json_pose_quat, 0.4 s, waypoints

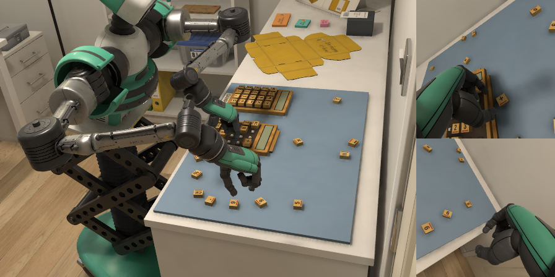R 550 -397 151, 1 0 -100, 83 55 1, 15, tips 14 26 125, 15 68 125, 7 44 74, -10 40 66, -21 39 59. L 417 -104 72, -3 0 -100, -96 -27 3, 16, tips 15 -24 124, 15 -68 125, 6 -43 74, -10 -40 66, -21 -39 59. Base. Camera 803 -1206 844, -31 78 -55, 95 31 -9
{"right": {"position": [0.550, -0.397, 0.151], "rotation": [0.003, 0.473, 0.881, 0.005], "gripper": 0.015, "thumb": [0.014, 0.026, 0.125], "index": [0.015, 0.068, 0.125], "middle": [0.007, 0.044, 0.074], "ring": [-0.010, 0.040, 0.066], "little": [-0.021, 0.039, 0.059]}, "left": {"position": [0.417, -0.104, 0.072], "rotation": [0.007, 0.796, -0.605, -0.012], "gripper": 0.016, "thumb": [0.015, -0.024, 0.124], "index": [0.015, -0.068, 0.125], "middle": [0.006, -0.043, 0.074], "ring": [-0.010, -0.040, 0.066], "little": [-0.021, -0.039, 0.059]}, "base": [0.000, 0.000, 0.000]}

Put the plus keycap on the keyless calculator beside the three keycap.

{"right": {"position": [0.550, -0.396, 0.152], "thumb": [0.015, 0.027, 0.125], "index": [0.015, 0.068, 0.126], "middle": [0.006, 0.044, 0.074], "ring": [-0.010, 0.040, 0.065], "little": [-0.021, 0.039, 0.060]}, "left": {"position": [0.424, -0.114, 0.034], "rotation": [0.001, 0.809, -0.588, 0.000], "thumb": [0.015, -0.025, 0.125], "index": [0.015, -0.069, 0.126], "middle": [0.006, -0.044, 0.074]}}
